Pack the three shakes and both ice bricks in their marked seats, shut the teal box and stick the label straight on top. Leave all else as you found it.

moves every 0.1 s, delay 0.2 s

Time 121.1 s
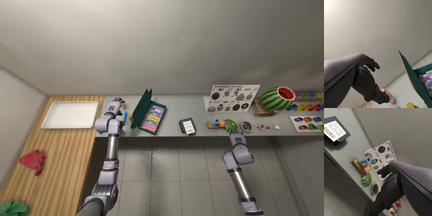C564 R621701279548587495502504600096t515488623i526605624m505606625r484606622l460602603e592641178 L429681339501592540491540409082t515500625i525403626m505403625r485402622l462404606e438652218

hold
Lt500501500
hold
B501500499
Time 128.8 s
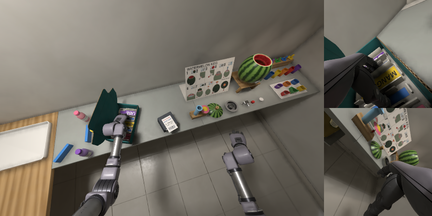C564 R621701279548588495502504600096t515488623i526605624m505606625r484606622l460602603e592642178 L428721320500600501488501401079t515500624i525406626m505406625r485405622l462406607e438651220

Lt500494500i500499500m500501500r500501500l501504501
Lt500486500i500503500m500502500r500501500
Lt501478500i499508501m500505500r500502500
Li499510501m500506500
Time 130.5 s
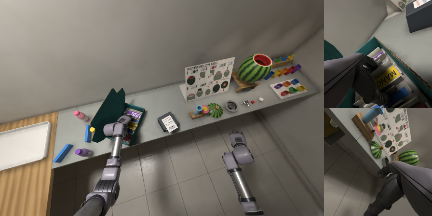C564 R621701279548587495502504600096t515488623i526605624m505606625r484606622l460602603e592642178 L438721316499600500453500412071t516496625i524410625m505410625r485410621l464415609e439651220

L512500491499525499500
L508500491500525500500
L504500491500525500500
L502500492499526500500t499478498
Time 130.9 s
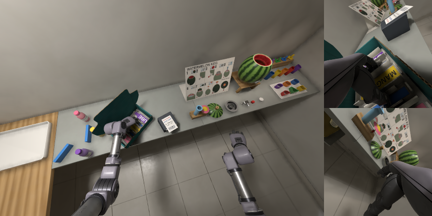C564 R621701279548587495502504600096t515488623i526605624m505606625r484606622l460602603e592642178 L443721313500600500428500430071t516496625i524410625m505410625r485410621l464415609e437651222

L498500493499526500500
L495500493500525500500
L492500493500524500500
L491501495499522500500
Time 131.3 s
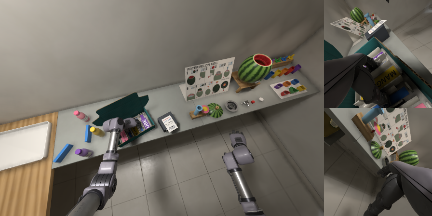C564 R621701279548587495502504600096t515488623i526605624m505606625r484606622l460602603e592641178 L444721310500600500408500461071t516496624i524410625m505410625r485410621l464415609e434648228

L491500497499518500500
L494500498500512500500t498483500i500508501m500505500
L497500498500506500500t500494500i500503500m500502500r500501500
Lt500501500i500499500m500499500r500499500
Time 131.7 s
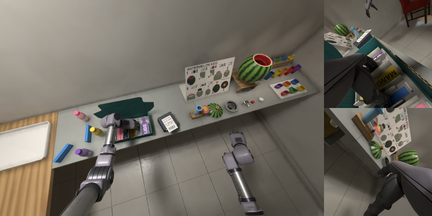C564 R621701279548587495502504600096t515488623i526605624m505606625r484606622l460602603e592642178 L440721308500600500401500488071t516496624i524409625m505410625r485410621l464415609e431646235

Ll500499500
Lt500501500i500499500m500499500r500499500l500498500
Li500499500m500499500r500499500
Lt500503500i500497500m500496500r500497500l499497500
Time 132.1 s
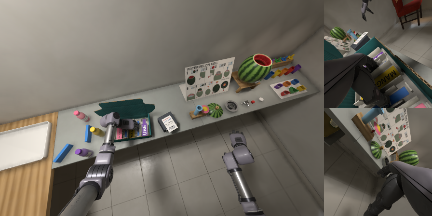C564 R621701279548587495502504600096t515488623i526605624m505606625r484606622l460602603e592641178 L440721307500600500400500491076t516499624i525407625m505408625r485407621l463412609e431645235

Lt500506500i501494500m500492500r499494500l499494498
Li500495500m500492500r500495500l498492497
Li500498500m500493499
Lt499502500i500501500m500494499l499497499
Lt499503500m500494499
Li500501500
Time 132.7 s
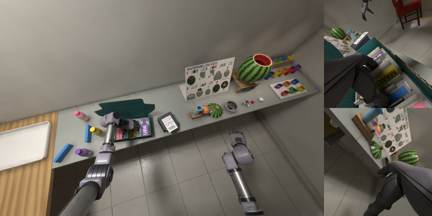C564 R621701279548588495502504600096t515488623i526605624m505606625r484606622l460602603e592641178 L440721307500600500400500491084t516501625i525402625m505403625r485403621l462405606e431645235

Lt499504499
hold
L501500500t499505499
L501496500t499505499
L501490500t499505499
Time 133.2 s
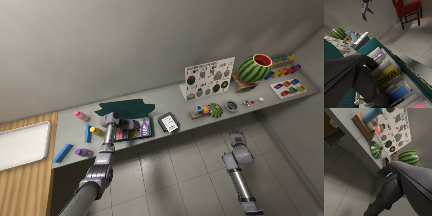C564 R621701279548588495502504600096t515488623i526605624m505606625r484606622l460602603e592641178 L440721307501600500400501491084t515501625i525403625m505401625r485403621l462405607e431646235

L500481500m500497500
L498472500499499502500t500500499i500502500m500501500r500502500l500501501
L495463496499494508500t500494500i500504500m500506500r500505500l501503501
L490460491499488515500
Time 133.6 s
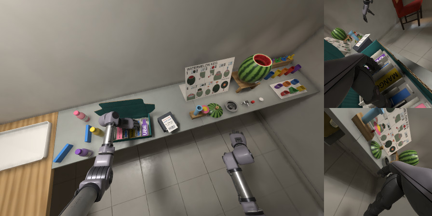C564 R621701279548588495502504600096t515488623i526605624m505606625r484606622l460602603e592641178 L440713307499600500400499491090t514506624i525404625m505398625r485403621l462405607e431647232

L485460486500480521500t500495501m500506501
L479463483501474524500t500495501i500502501m500502501
L474464479503470524500t500499500i500501500m500504500
L470465477505468523500
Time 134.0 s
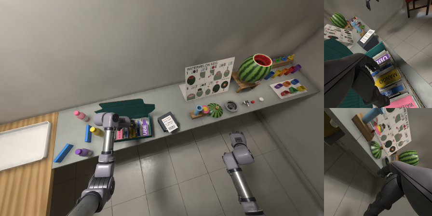C564 R621701279548588495502504600096t515488623i526605624m505606625r484606622l460602603e592641178 L432697302473596497410474465078t515499624i525407626m505405626r485407621l463411609e435651220

L467465474507467523500
L465465472508467523500
L464465469509467524500
L462465467509467524500
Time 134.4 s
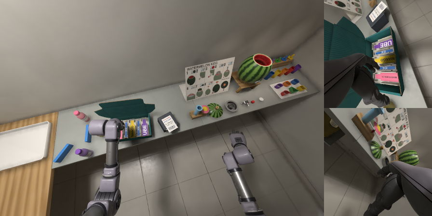C564 R621701279548588495502504600096t515488623i526605624m505606625r484606622l460602603e592641178 L418681292448584487447456428076t515499624i525408625m505408625r485407621l463411609e443653208

L462466467509467524500
L462466467509467524500
L464468468508469523500
L468473472507473521500
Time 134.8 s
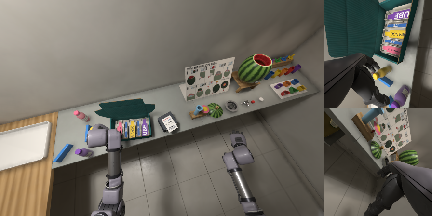C564 R621701279548588495502504600096t515488623i526605624m505606625r484606622l460602603e592641178 L400665275433566466508461408076t515499624i525408625m505408625r485407621l463411609e446653200

L475480479505480517500
L485488487502488511500
L493495494501494506500
hold
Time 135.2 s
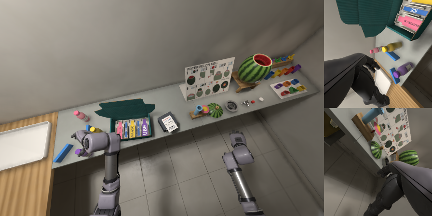C564 R621701279548588495502504600096t515488623i526605624m505606625r484606622l460602603e592641178 L391657267431555453537471412076t515499624i525408625m505408625r485407621l463411609e442653197

hold
L500500500499500500500
hold
hold
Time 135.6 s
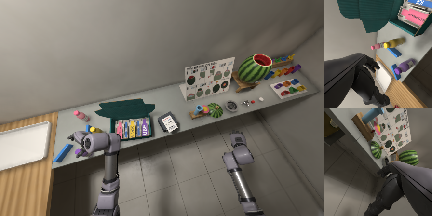C564 R621701279548587495502504600096t515488623i526605624m505606625r484606622l460602603e592641178 L391657267431554452539472412076t515499624i525408625m505408625r485407621l463411609e442653197

hold
R500504500e500504500 L500504500e500504500
R500510500e500510500 L500510500e500511500
R500517500e500517500 L500517500e500518500
R500523500e499522500 L500523500e500521499
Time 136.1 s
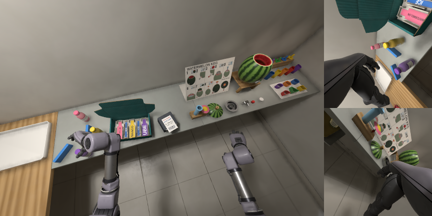C564 R621701279548587495502504600096t515488623i526605624m505606625r484606622l460602603e592642178 L391657267431554452539472412076t515499624i525408625m505408625r485407621l463411609e442653197

R500527500e497524501 L500527500e500522498
R500526500e498523501 L500526500e500522498
R500523500e499522500 L500523500e500521499
R500521500e500521500 L500521500e500521500
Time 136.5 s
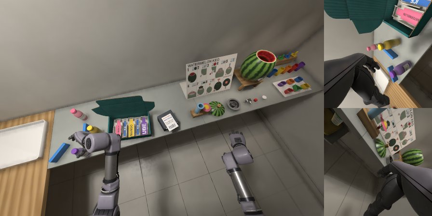C564 R621702279548587495502504600096t515488623i526605624m505606625r484606622l460602603e591641179 L391658267431554452539472412076t515499624i525408625m505408625r485407621l463411609e442652197

R500520500e500521500 L500520500e500521500
R500520500e501521500 L500520500e500521501
R500520500e501521500 L500521500e500522501
R500521500e501522500 L500521500e500522500
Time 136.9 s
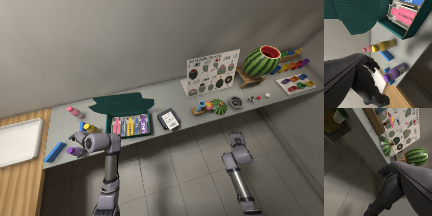C564 R621702279548587495502504600096t515488623i526605624m505606625r484606622l460602603e591642179 L391658267431554452539472412076t515499624i525408625m505408625r485407621l463411609e442653197

R500522500e500522500 L500522500e500522500
R500520500e501521499 L500519500e500522501
R500513500e504517499 L500513500e500520503
hold
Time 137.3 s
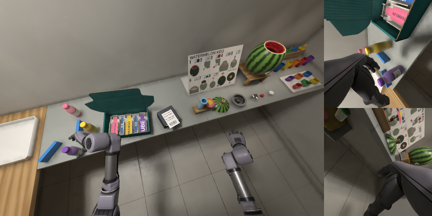C564 R621702279548587495502504600096t515488623i526605624m505606625r484606622l460602603e591642179 L391658267431554452539472412076t515499624i525408625m505408625r485407621l463411609e442653197

R500501500
hold
hold
hold
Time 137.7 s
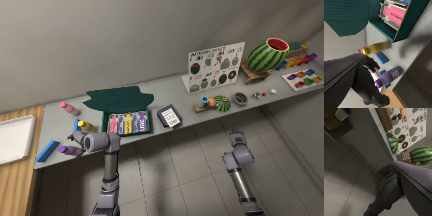C564 R621701279548587495502504600096t515488623i526605624m505606625r484606622l460602603e592641178 L391656267431554452539472412076t515499624i525408625m505408625r485407621l463411609e442653198

L499504502501498503500
L496509504502497508500
L493516507504498516500
L489523508505499523500
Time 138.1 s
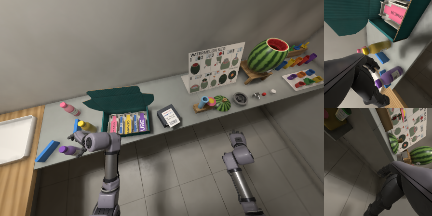C564 R621701279548587495502504600096t515488623i526605624m505606625r484606622l460602603e592642178 L390658268429551451543475413076t515499624i525408625m505408625r485407621l463411609e442653197

L485526508505502525500
L481525508504506524500
L482519505502505516500
L488512500501503507500
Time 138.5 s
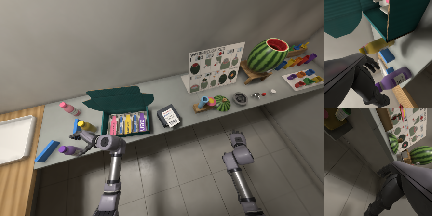C564 R621701279548587495502504600096t515488623i526605624m505606625r484606622l460602603e592641178 L383668272413525456545498410076t515499624i525408625m505408625r485407621l463411609e439653192

L494505499
hold
hold
hold
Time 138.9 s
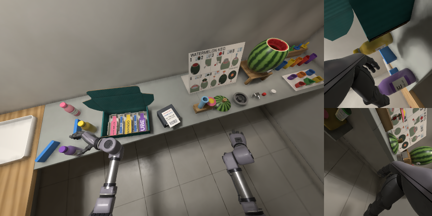C564 R621701279548587495502504600096t515488623i526605624m505606625r484606622l460602603e592641178 L380670271412522458543500410076t515499624i525408625m505408625r485407621l463411609e436653190

L496503498
L492507496t500499500i500501500m500501500r500501500l500498499
L487511493
L484513491t500497500i500502500m500502500r500502500l500501500
L483514490i500501500m500501500r500504500l500499500
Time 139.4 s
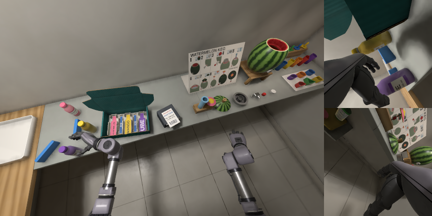C564 R621701279548588495502504600096t515488623i526605624m505606625r484606622l460602603e592641178 L378672270412522458543500410075t515498624i525408625m505408625r485408621l463412609e433652189

L484513492t501493500i500503500m500502500r500505500l500500499
L487511494t500498500i500502500r500501500
L490508495t500498500i500501500m500501500r500502500
L495504497t500493500i500504500m500503500
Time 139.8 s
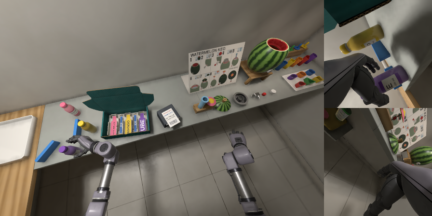C564 R621701279548588495502504600096t515488623i526605624m505606625r484606622l460602603e592641178 L371677267412522458543500410069t515494624i524411625m505410625r486412621l464414610e427651187

Lt500499500i500502500m500501500
Lt500498500m500501500
Lt500499500i500502500m500501500r500502500
Lt500495500i500505500m500505500r500505500l500500499
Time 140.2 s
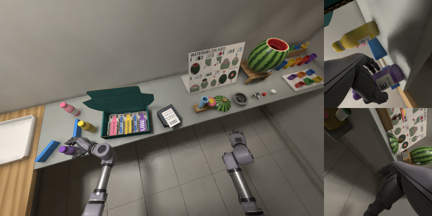C564 R621701279548587495502504600096t515488623i526605624m505606625r484606622l460602603e592641178 L369679266412522458543500410063t515491624i524414625m505412625r486413621l464417611e426651186

Lt500491500i499508500m500508500r501509500l501503499
Lt500489500i499510500m500511500r501511500l501506499
Lt500496500i499510500m500511500r501510500
Lt500502500i500501500m500505500r500501500l501505499
Lt500498500i500501500m500499500r500501500l500501499
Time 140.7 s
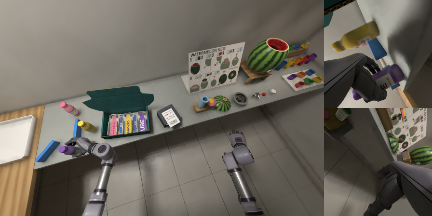C564 R621701279548587495502504600096t515488623i526605624m505606625r484606622l460602603e592642178 L369679266412522458543500410046t515483624i523422625m505421625r486422622l466422610e426651186

Lt501488499i500502500m500498500l501503500
Lt501481497i499507499m500501499r500502500
Lt501482497i499509499m500504499
L499499500t501483497i499512498m500507499
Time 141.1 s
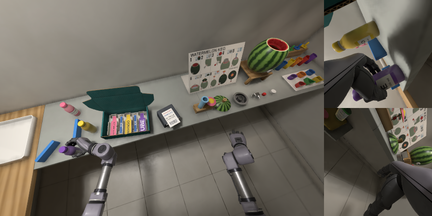C564 R621701279548587495502504600096t515488623i526605624m505606625r484606622l460602603e592642178 L369679266412522458543500410046t515483624i523423626m505422625r487423622l466426610e426651186

L500494500l500502500
L501488501
L505480503m500505499r500503499
L508474505
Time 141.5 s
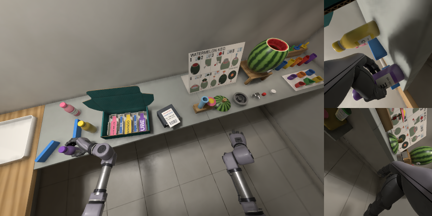C564 R621701279548587495502504600096t515488623i526605624m505606625r484606622l460602603e592641178 L369676266412523458543500410043t515482624i523424626m505423625r487423622l467428610e426650186

L508477504
L506484503
L503492501
hold
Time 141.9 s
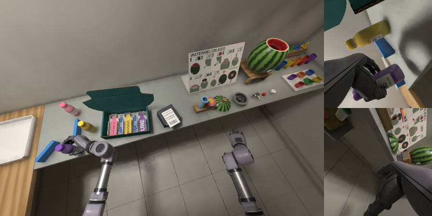C564 R621701279548587495502504600096t515488623i526605624m505606625r484606622l460602603e592642178 L372668267412523458543500410044t515482624i523424626m505423625r487423621l467428610e428651186

hold
hold
L502493502
L506485504499499499500
L516472510497495496500
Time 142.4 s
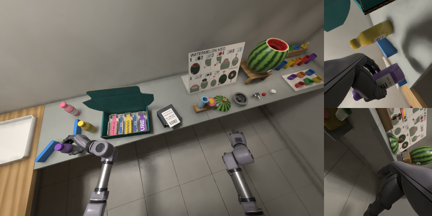C564 R621701279548587495502504600096t515488623i526605624m505606625r484606622l460602603e592642178 L373667267412522458543500410044t515482624i523424626m505423625r487423621l467428610e428651186

L526463516493492492500
L539465525490493481500
L547474531488497470500
L549487534490506464500
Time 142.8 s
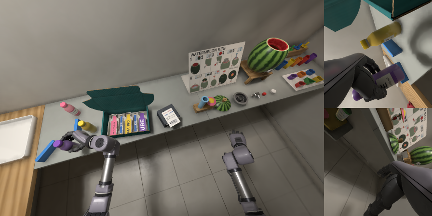C564 R621701279548587495502504600096t515488623i526605624m505606625r484606622l460602603e592641178 L381655272418527450549490414044t515482624i523424626m505423625r487423621l467428610e439653201

L547497534493515461500
L543506532497522463500
L541509531501527465500
L539510529504528469500
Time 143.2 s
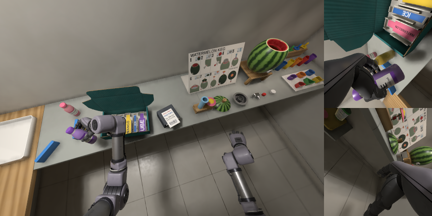C564 R621701279548587495502504600096t515488623i526605624m505606625r484606622l460602603e592642178 L402652286434559454523458412044t515482624i523424626m505423625r487423621l467428610e451650222

L540510527505530471500
L541509523504531474500
L542508520504531475500
L543506516503530476500
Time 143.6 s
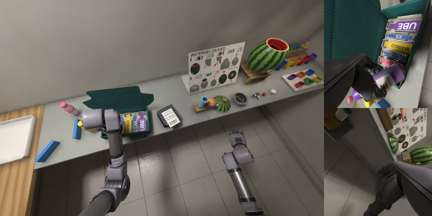C564 R621701279548587495502504600096t515488623i526605624m505606625r484606622l460602603e592642178 L420657299452586481467463413044t515482624i523424626m505423625r487423621l467428610e448650225

L544506512502531477500
L544506509500532477500t500483497
L542506506499532477500
L540506505499532476500
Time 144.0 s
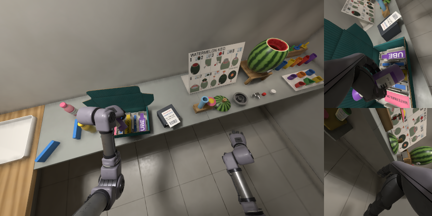C564 R621701279548587495502504600096t515488623i526605624m505606625r484606622l460602603e592642178 L439660306479598500424483438044t515482624i523424626m505423625r487423621l467428610e441650227

L537509505498531474500
L529516507498526476500
L521523509498521479500
L511522507498512487500
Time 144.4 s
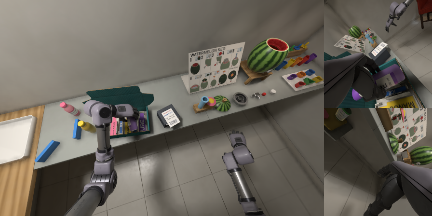C564 R621701279548587495502504600096t515488623i526605624m505606625r484606622l460602603e592642178 L458664308516599499403516483044t514482624i523424626m505423625r487423621l467428610e433647233

L503517503
L500510500
hold
hold
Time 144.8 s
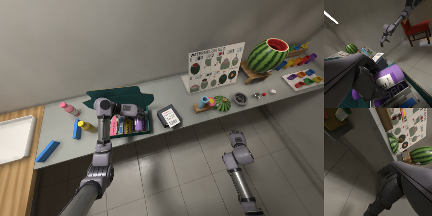C564 R621701279548587495502504600096t515488623i526605624m505606625r484606622l460602603e592642178 L461671310527596495404527493044t514482624i523424626m505423625r487423621l467428610e432645236

hold
L500504501
L501508502
L502513504500500499500
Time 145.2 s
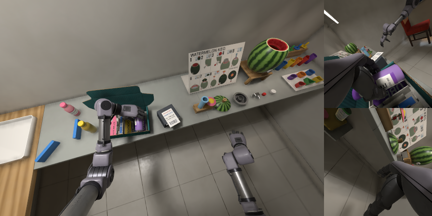C564 R621701279548587495502504600096t515488623i526605624m505606625r484606622l460602603e592642178 L461671310527596496404527493044t514482624i523424626m505423625r487423621l467428610e432646236

L502515505
L502514504
L502512501
L501509498t502482496i499510498r500502500
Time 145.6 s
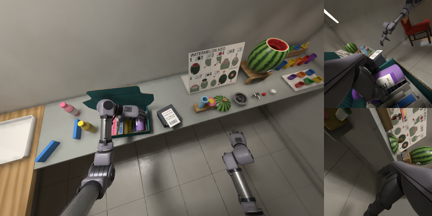C564 R621701279548587495502504600096t515488623i526605624m505606625r484606622l460602603e592642178 L462677312528596495404528493044t514482624i523424626m505423625r487423621l467428610e434645236

L500507497t502486498i499507499m500503499
L500504498t500495500i500502500m500501500r500501500
Lt499500500i500499500m500499500r500499500
Lt499501500l500499500
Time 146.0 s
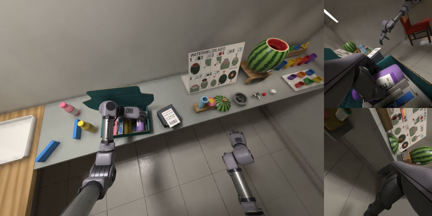C564 R621701279548587495502504600096t515488623i526605624m505606625r484606622l460602603e592642178 L463681311528596495404527493044t515483625i523424626m505423625r487423622l467428610e434646235

L500499500i500499500m500499500l500498500
Lt500501500i500499500m500498500r500498500
Lt500503500i500497500m500496500r500496500l499496500
Lr500498500
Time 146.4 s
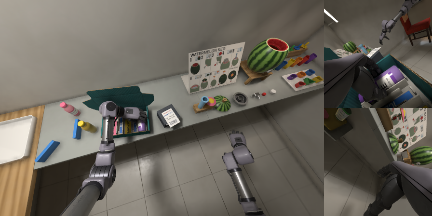C564 R621701279548587495502504600096t515488623i526605624m505606625r484606622l460602603e592641178 L463681311528596496404527493046t514484625i523423626m505423625r486422622l467427610e434646235

Lm500495500
hold
Lm500495500
hold
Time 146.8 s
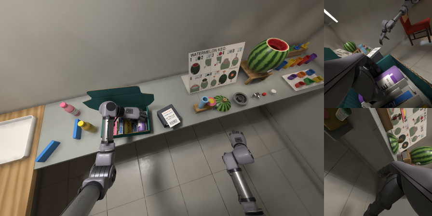C564 R621701279548588495502504600096t515488623i526605624m505606625r484606622l460602603e592642178 L463681311528596495404527493052t514487625i523420626m505420625r486420622l466424610e434646235

hold
hold
hold
hold
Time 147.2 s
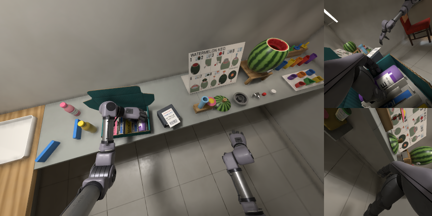C564 R621701279548588495502504600096t515488623i526605624m505606625r484606622l460602603e592642178 L463681311528596495404527493053t514487625i523420626m505418625r486420622l466424610e434646235

hold
Lm500499501
hold
L501499500
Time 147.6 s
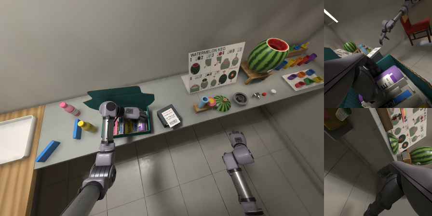C564 R621701279548588495502504600096t515488623i526605624m505606625r484606622l460602603e592642178 L463681311528596495404527493053t514487625i523420626m505418625r486420622l466424610e434646235

L500495499m500499500
L499488498t500503500i500498500m500497500r500498500l499497500
L496474497504501501500t501506500i501494500m500494500r500495500l498491500
L491462497510502501500t501509500i501491500m500493500r499491500l498488500
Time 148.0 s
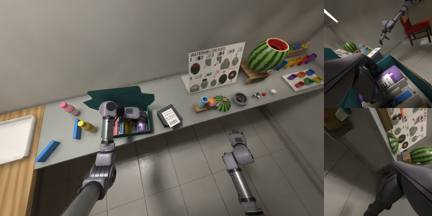C564 R621701279548587495502504600096t515488623i526605624m505606625r484606622l460602603e592642178 L463680311528596496404528493053t514487625i523420626m505417626r486420622l466424610e434646235

L482457496522506501500t501510500i501490500m500491500r499490500l498489498
L473459496533511501500m500495500
L466463495539514502500l499496499
L462467495540516503500
